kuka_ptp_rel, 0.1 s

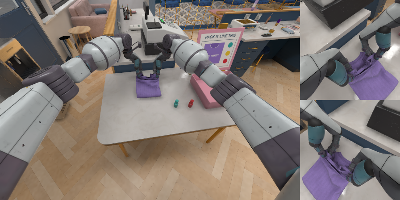R joints 89 21 -54 55 66 -84 19, 885 -117 81, -50 15 -85, 86 22 -46, 1, tips 22 48 152, 30 69 154, 6 70 154. L joints 98 15 -74 49 80 -75 21, 894 14 89, -50 -12 -86, -85 27 46, 2, tips 22 -47 153, 30 -69 154, 5 -70 154. Torso joints 467. Base. Head -5 50. Camera 200 -7 622, 64 -6 -77, -9 -100 0

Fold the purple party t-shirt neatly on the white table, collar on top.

R: PTP_REL {A1 0.28, A2 -0.68, A3 0.00, A4 -1.76, A5 0.13, A6 0.09, A7 -0.89}
R: GRIP(0.2)
L: PTP_REL {A1 0.03, A2 -0.89, A3 0.05, A4 -1.88, A5 0.04, A6 0.04, A7 -0.89}
L: GRIP(0.2)
